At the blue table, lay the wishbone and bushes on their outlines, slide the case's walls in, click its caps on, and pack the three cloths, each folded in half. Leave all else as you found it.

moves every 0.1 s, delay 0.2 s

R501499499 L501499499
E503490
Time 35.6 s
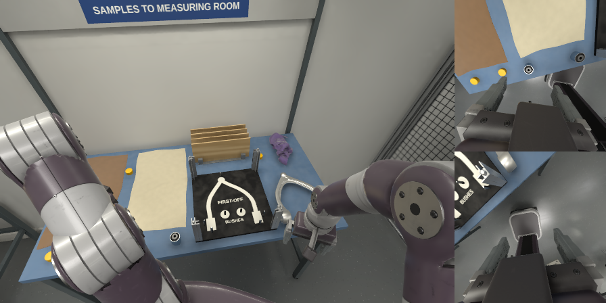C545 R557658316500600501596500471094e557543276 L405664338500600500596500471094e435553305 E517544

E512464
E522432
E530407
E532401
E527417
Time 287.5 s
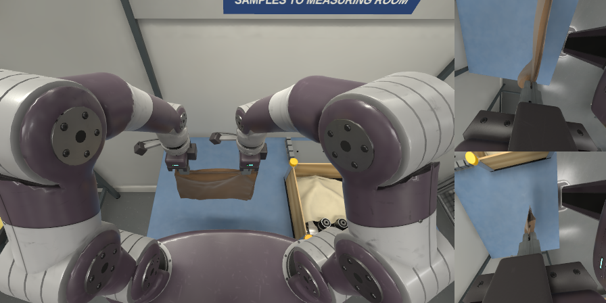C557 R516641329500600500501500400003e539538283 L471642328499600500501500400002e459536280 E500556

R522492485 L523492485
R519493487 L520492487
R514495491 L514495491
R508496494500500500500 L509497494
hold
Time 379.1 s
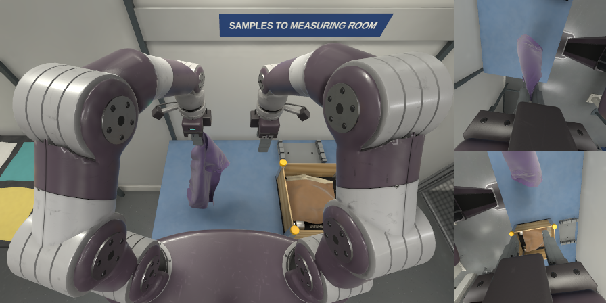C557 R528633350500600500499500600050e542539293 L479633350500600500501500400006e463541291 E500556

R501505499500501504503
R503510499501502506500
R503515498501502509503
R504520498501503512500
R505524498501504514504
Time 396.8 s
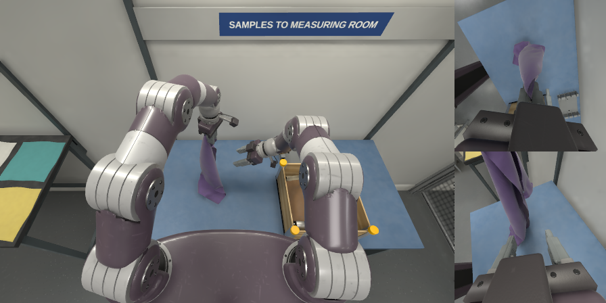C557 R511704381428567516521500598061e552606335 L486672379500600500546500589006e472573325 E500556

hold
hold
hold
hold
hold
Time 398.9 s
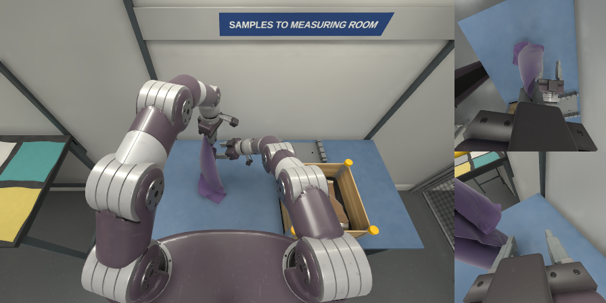C557 R487718400425559529536500593061e539634335 L486672379500600500546500589006e472573325 E500556

R489499491
R491499485
R492498483
R492499483
R494499484
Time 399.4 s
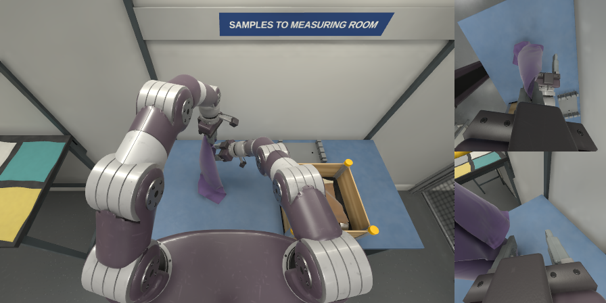C557 R481718397425559530537500593061e535634334 L486672379500600500546500589006e472573325 E500556

R495499487
R496499490
R497499493
hold
hold
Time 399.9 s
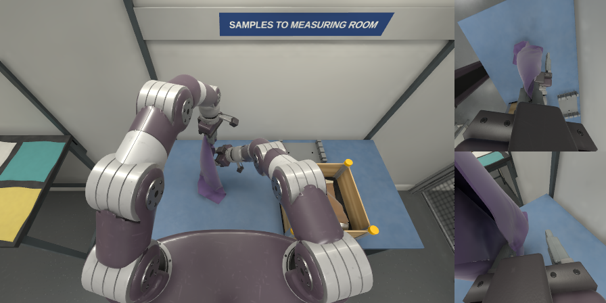C557 R478718391425559530537500593061e532630332 L486672379500600500546500589006e472573325 E500556

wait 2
R500497499
R500495498
R500493498
R501490497
R501486497
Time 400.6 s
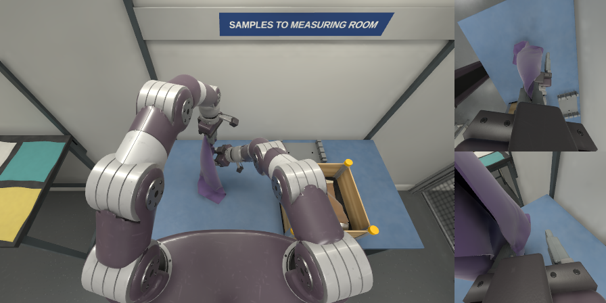C557 R477717391424558530537500593061e532629332 L486672379500600500546500589006e472573325 E500556

R500484497e499481505
R500484497e499482504 Le500502502
R500484497
R500484497
R500484497
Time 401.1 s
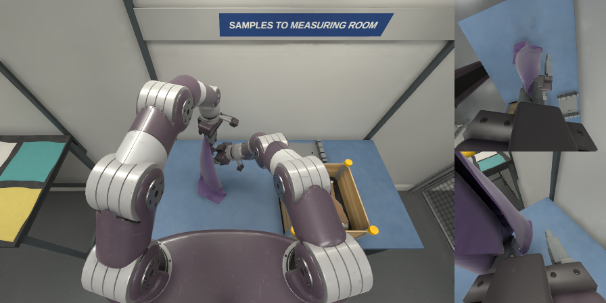C557 R478711390425558530537500593061e532621333 L486673379500600500546500589006e472573325 E500556

R500486497
R500488497
R500491497
R500494498
hold
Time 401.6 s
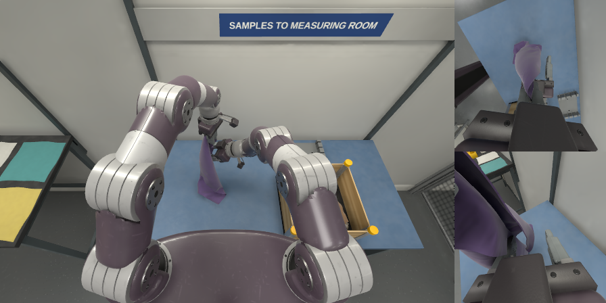C557 R478704389425558530537500593061e532614333 L486673379500600500546500589006e472574325 E500556

hold
R500499499500500499500
hold
hold
hold
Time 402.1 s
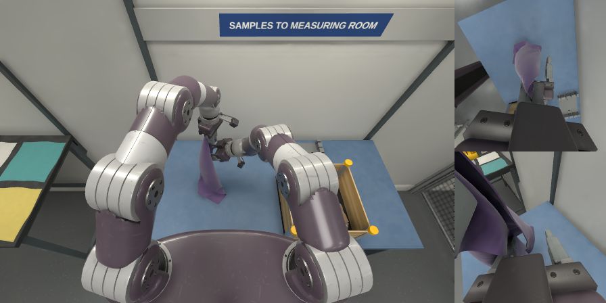C557 R478703389425559530537500593061e532612333 L486673379500600500546500589006e472574325 E500556

hold
hold
hold
hold
hold
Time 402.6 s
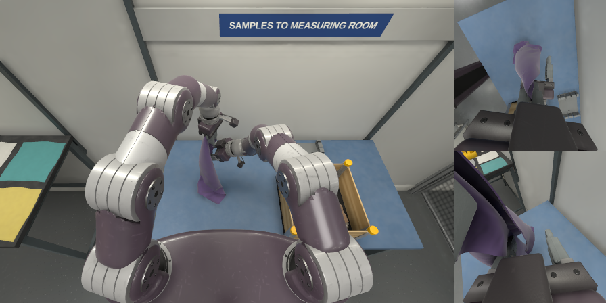C557 R478703389425559530537500593061e532612333 L486673379500600500546500589006e472574325 E500556

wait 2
R500499499500500500460
R500499499500500500460
R500499499500500500460
R500499498500500500472
hold
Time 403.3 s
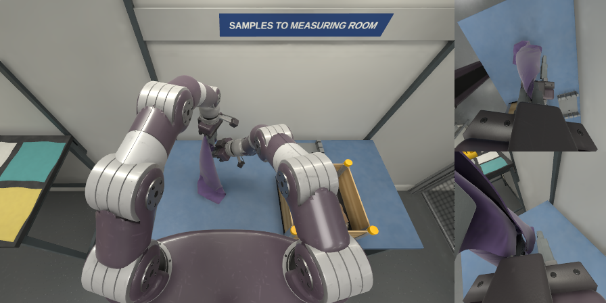C557 R478703389425559529537500593019e532612333 L486673379500600500546500589006e472574325 E500556

hold
hold
hold
hold
hold
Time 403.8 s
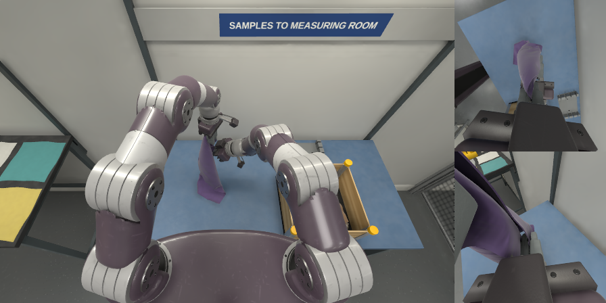C557 R478703389425559529536500593006e532612333 L486673379500600500546500589006e472574325 E500556

hold
hold
hold
hold
hold
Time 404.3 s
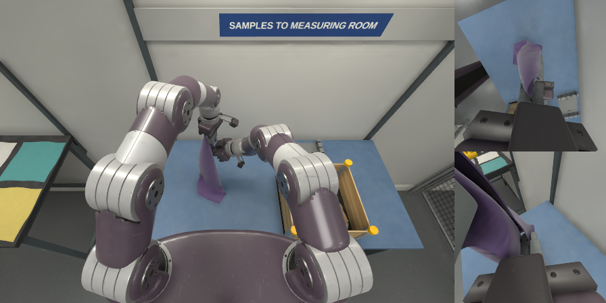C557 R478703389425559529536500593006e532612333 L486673379500600500546500589006e472574325 E500556

hold
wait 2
R501498499 L500498498500502500500
R502496498 L499497498500504500500
R503494497500499499500 L499494497500508500500
R504492496 L498492497501511500500
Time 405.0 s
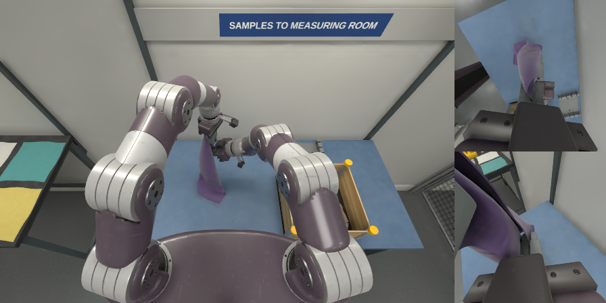C557 R478703389425559529536500593006e532612333 L486673379500600500548500588006e472573325 E500556

R506490496499499498500 L498490496501514501500
R506489495499498498500 L497489495501516501500
R506489495499498498500 L498489495501517501500
R506489494499498498500 L498489496501517500500
R507488495499498498500 L498489496500517500500
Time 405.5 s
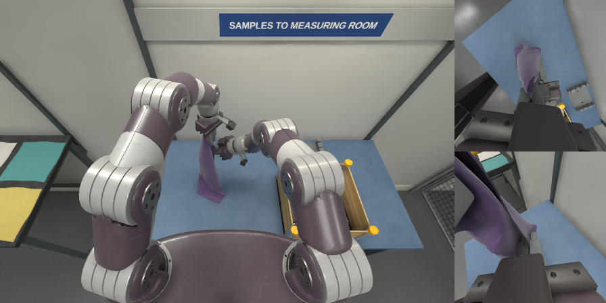C557 R481698387426562527534500594006e533607333 L485668378499600502567499574006e471570323 E500556

R507489495499498498500 L497489496500518500500
R507489496499499498500 L497488496501518501500
R506488496499499498500 L497488495501517501500
R506489495499498497500 L498488495501517501500
R507488495 L498489495501517500500
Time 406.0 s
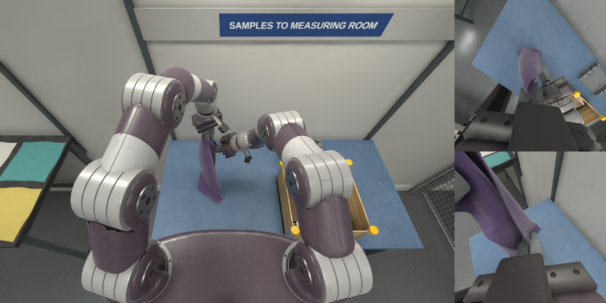C557 R485693385428565524532500595006e535599332 L484663376499600503587499549006e470565320 E500556

R507487495500498497500 L498488496501517500500
R508486494500498496500 L498487496501517501500
R509484493500498495500 L498487496501517502500
R510483492500498495500 L498486496502517502500
R511482492500497494500 L498485495502517502500
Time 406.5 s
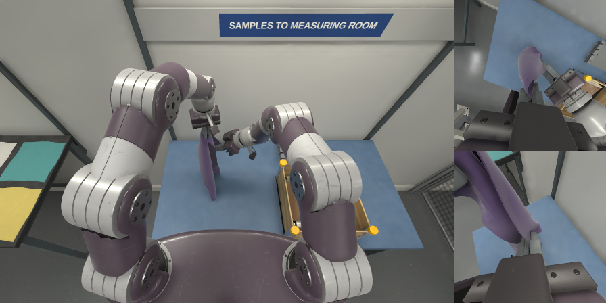C557 R489687383431569522529499596006e536591331 L483657375499600506598500520006e469560316 E500556

R512480492501497494500 L498484495502517502500
R512479492501497494500 L498484495502517502500
R512480491501497493500 L498484495502517502500
R512480491501497493500 L499484496502517502500
R512480492501497493500 L499484496502516502500
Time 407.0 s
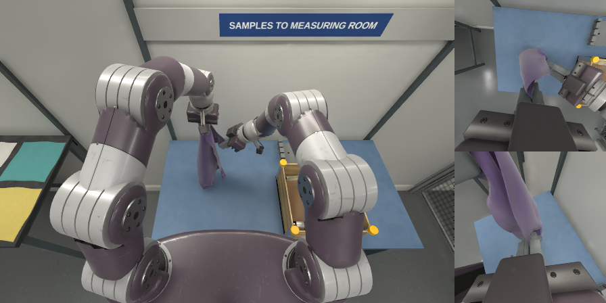C557 R495677380438576520525494597006e538579327 L482649373498599510599503488006e468555311 E500556

R512480492500497493500 L498484496502517502500
R512480492500497493500 L498484495502517502500
R512479491501497493500 L498484495502517502500
R512479492501497493500 L499484495503517502500
R512479492501497493500 L499485495503517503500
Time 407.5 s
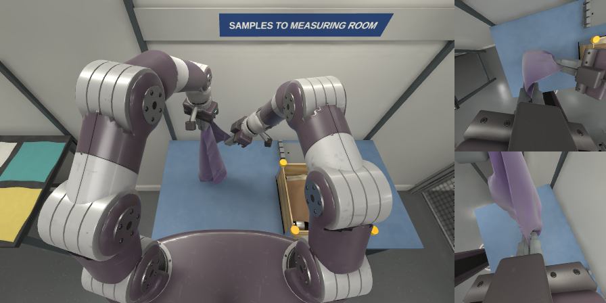C557 R501667376447583519519490598006e540567321 L481641371499599515591507459006e466550305 E500556

R512479492501497493500 L499485496502516503500
R511478493501498493500 L499485496502515503500
R511477494502498493500 L499485496502515503500
R511475494502499493500 L499485496502514503500
R510474494502499492500 L499486495502513503500
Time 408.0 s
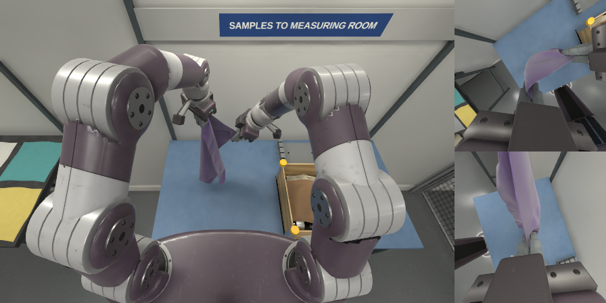C557 R508655373457588519513485598006e541556314 L481633370499598520574514434006e465545299 E500556

R510473495503499492500 L499486495502512503500
R510473495503499492500 L499485496503513504500
R510473495503500493500 L499485496503513504500
R510473496503500493500 L499486496502512503500
R511472496503500492500 L499486496502512503500
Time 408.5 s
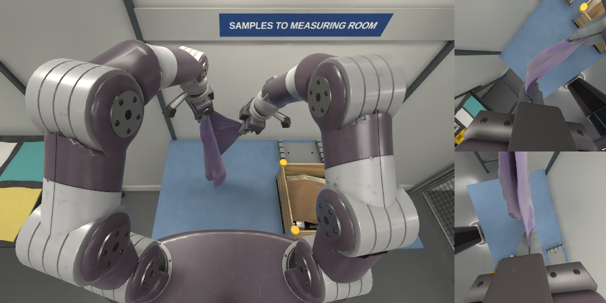C557 R514642370469592523509478597006e542546305 L480626368498597524555522419006e464542294 E500556

R511473496502499492500 L499486496503512504500
R510473495502499492500 L499486496503513504500
R510473495503500493500 L499486496502513504500
R510473495503500493500 L499486496502512504500
R511473495503499492500 L500486496502512503500
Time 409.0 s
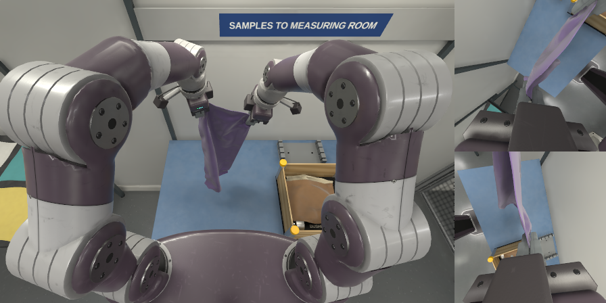C557 R520628369482594528506472596006e542539295 L480619367498596529533528410006e463539288 E500556

R511472496503499492500 L500486496503513503500
R510473496503500493500 L499486496503513504500
R509476496503500493500 L499487497502511503500
R508480496502500494500 L500489497501509503500
R506485497501500496500 L500493498501507502500
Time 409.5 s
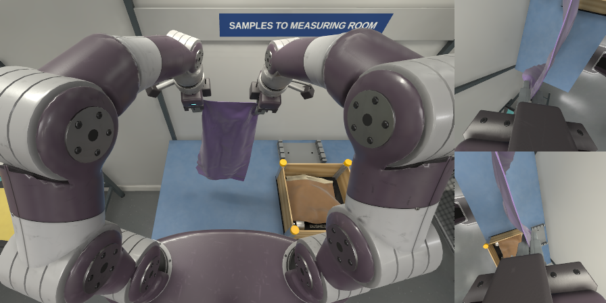C557 R525613367494594534501466594006e544535285 L479612366499594534510534407006e461537283 E500556

R504490498501500498500 L500495498501504501500
hold
hold
hold
hold
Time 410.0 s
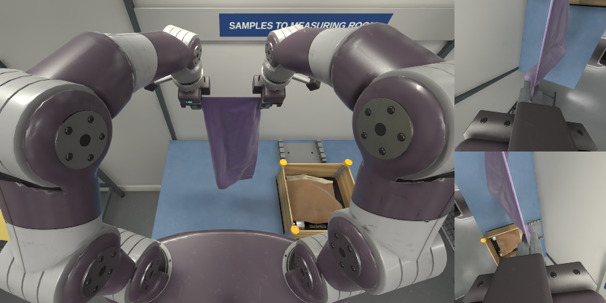C557 R528608366499593536499464593006e544533282 L479609365499594535501535406006e460536281 E500556

hold
hold
hold
hold
hold
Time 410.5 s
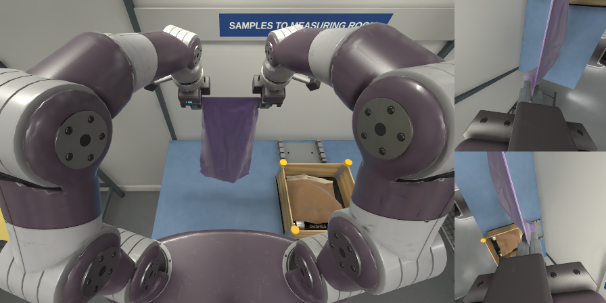C557 R528608366499593536499464593006e544533282 L479609365499594535501535406006e460536281 E500556

hold
hold
hold
hold
hold
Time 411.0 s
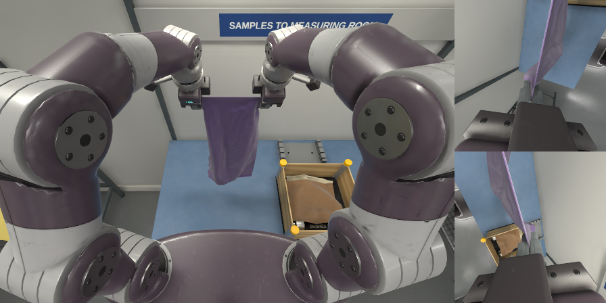C557 R528608366499593536499464593006e544533282 L479609365499594535501535406006e460536281 E500556

hold
hold
hold
hold
hold
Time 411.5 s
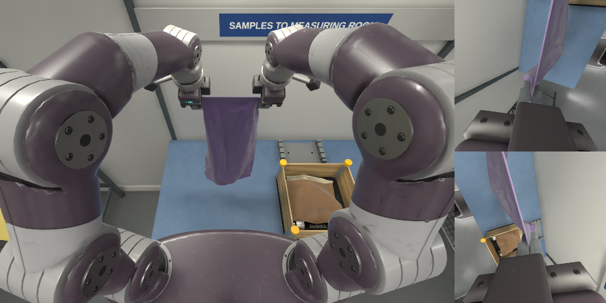C557 R528608366499593536499464593006e544533282 L479609365499594535501535406006e460536281 E500556

hold
hold
hold
hold
hold
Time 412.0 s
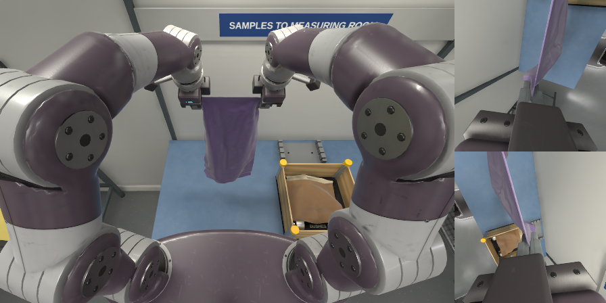C557 R528608366499593536499464593006e544533282 L479609365499594535501535406006e460536281 E500556

hold
hold
hold
hold
hold
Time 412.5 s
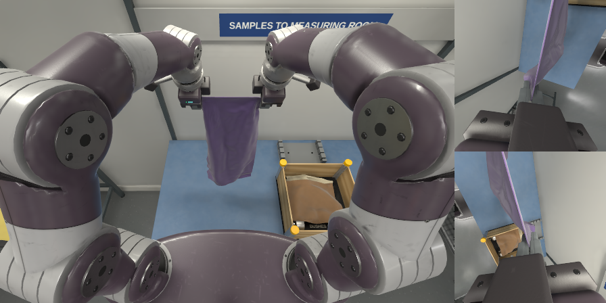C557 R528608366499593536499464593006e544533282 L479609365499594535501535406006e460536281 E500556

hold
hold
hold
hold
hold
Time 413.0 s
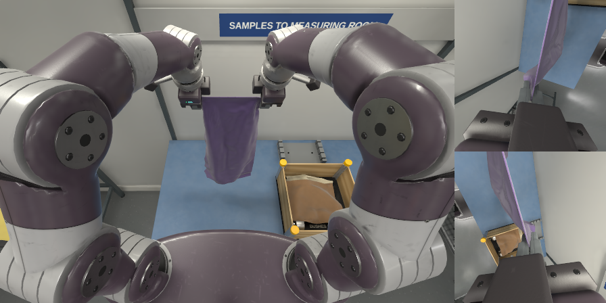C557 R528608366499593536499464593006e544533282 L479609365499594535501535406006e460536281 E500556

hold
hold
hold
hold
hold
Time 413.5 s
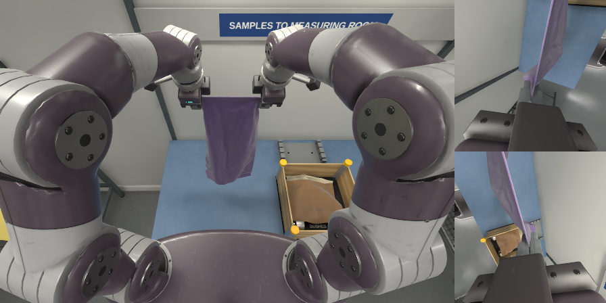C557 R528608366499593536499464593006e544533282 L479609365499594535501535406006e460536281 E500556

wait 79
B500497500
B500490500
B500481500
B500471500
B500462500
B500454500
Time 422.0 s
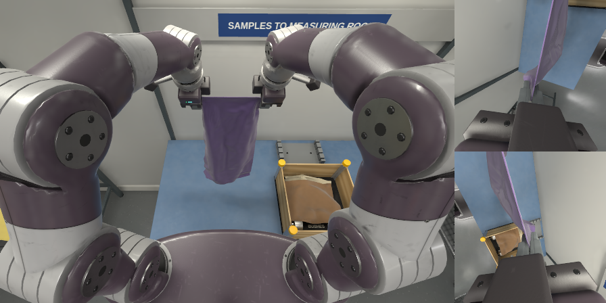C557 R528608366500593536499464593006e547533282 L480609365500594535501535406006e463536281 E500556

B500448500
B500443500
B501439500
B501435500
B500432500
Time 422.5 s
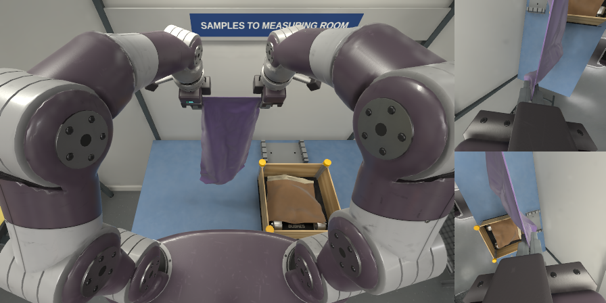C557 R528608366499593536500464593006e544533282 L480609365499594535501535406006e461536281 E500556

B500431500
B500432500
B500434500
B500436500
B500442500
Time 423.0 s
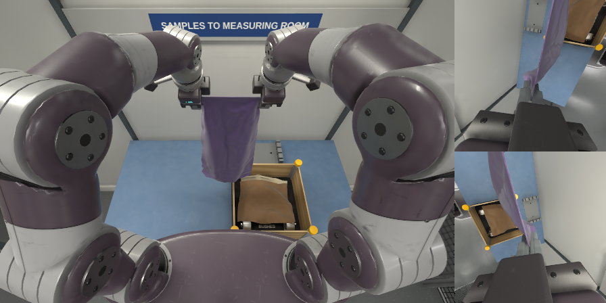C557 R527608366499593536499464593006e544533282 L479609365499594535501535406006e460536281 E500556

B500446500
B500454500
B501461500
B501469500
B500478500
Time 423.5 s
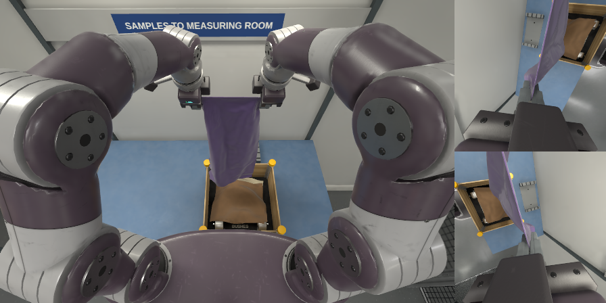C557 R527608366499593536500464593006e543533282 L479609365499594535501535406006e459536281 E500556

B500487500
hold
R496499498500499499500
hold
R500499499500500500500
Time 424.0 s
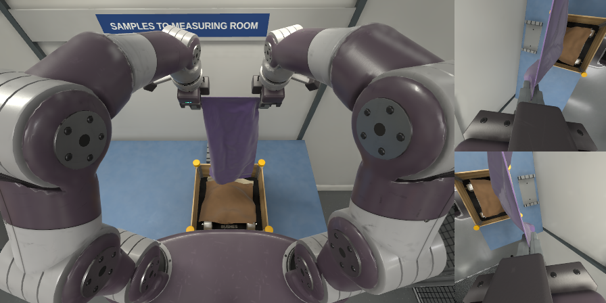C557 R527608366499593536500464593006e542533282 L479609365499594535501535406006e459536281 E500556

hold
hold
hold
R500499498
hold
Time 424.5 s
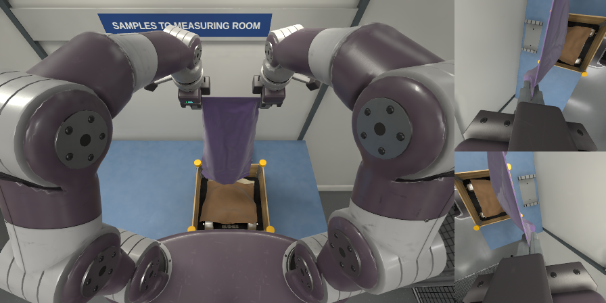C557 R528608366499593536499464593006e544533282 L479609365499594535501535406006e460536281 E500556

hold
hold
hold
hold
hold
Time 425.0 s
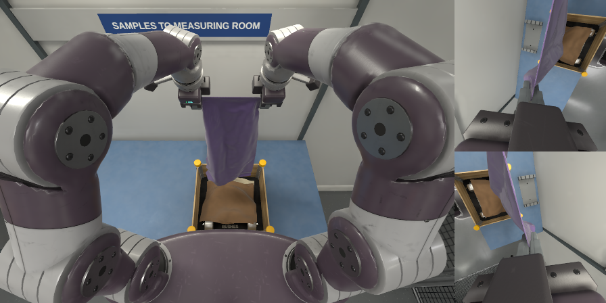C557 R528608366499593536499464593006e544533282 L479609365499594535501535406006e461536281 E500556

hold
hold
hold
hold
hold
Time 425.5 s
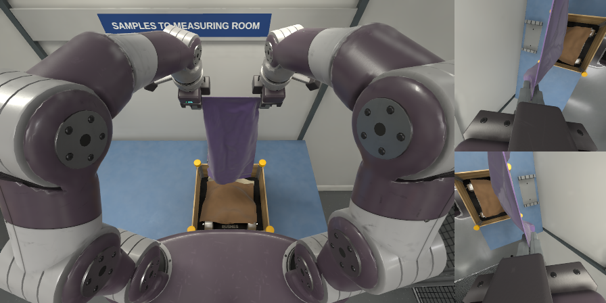C557 R528608366499593536499464593006e544533282 L479609365499594535501535406006e460536281 E500556

hold
hold
hold
hold
hold
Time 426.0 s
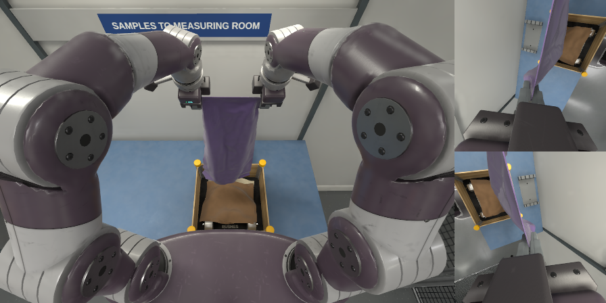C557 R528608366499593536499464593006e544533282 L479609365499594535501535406006e460536281 E500556

hold
hold
hold
hold
hold
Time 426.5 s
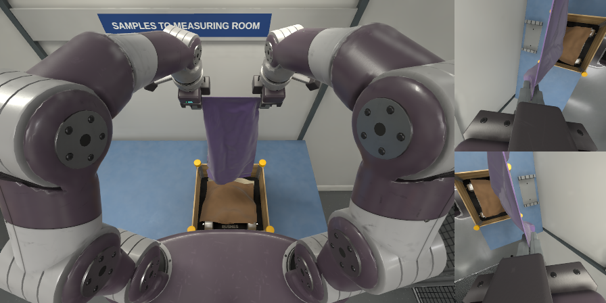C557 R528608366499593536499464593006e544533282 L479609365499594535501535406006e460536281 E500556

hold
hold
hold
hold
hold
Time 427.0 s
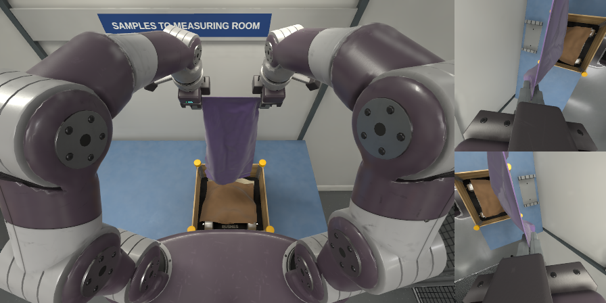C557 R528608366499593536499464593006e544533282 L479609365499594535501535406006e460536281 E500556

hold
hold
hold
hold
hold
